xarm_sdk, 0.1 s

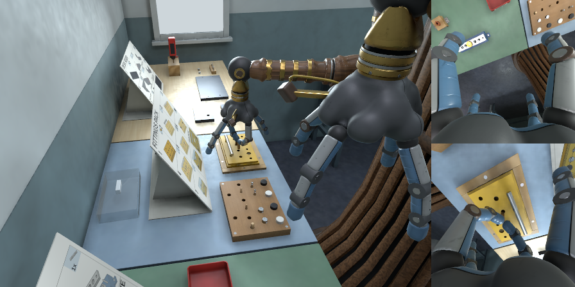R 450 -339 64, 0 0 -100, 21 -98 0, 3, tips 0 -11 163, 127 0 172, 0 12 164, -126 0 171. L 491 239 362, 0 0 -100, 26 -97 0, 195, tips 0 110 179, 110 0 179, 0 -110 179, -110 0 179. Base. Camera 785 516 672, -23 -80 -56, -96 28 -2
right.set_servo_cartesian([450.3, -339.3, 63.6, -179.8, 0.2, 12.2])
right.set_gripper_position(11)
right.move_thumb(0.0, -10.7, 163.2)
right.move_index(126.7, 0.0, 171.6)
right.move_middle(0.0, 11.6, 163.6)
right.move_ring(-126.1, 0.0, 171.4)
left.set_servo_cartesian([491.2, 239.3, 362.4, 179.8, 0.2, 15.1])
left.set_gripper_position(850)
left.move_thumb(0.0, 109.7, 178.8)
left.move_index(109.8, 0.0, 178.8)
left.move_middle(0.0, -109.8, 178.8)
left.move_ring(-109.8, 0.0, 178.8)
base.move(0.0, 0.0, 0.0)

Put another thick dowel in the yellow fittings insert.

right.set_servo_cartesian([451.6, -338.8, 61.3, -179.8, 0.2, 12.2])
right.set_gripper_position(0)
right.move_thumb(0.0, -6.9, 160.4)
right.move_index(126.9, 0.0, 171.4)
right.move_middle(0.0, 5.5, 159.4)
right.move_ring(-126.2, 0.0, 171.3)
base.move(0.2, 0.0, 0.0)
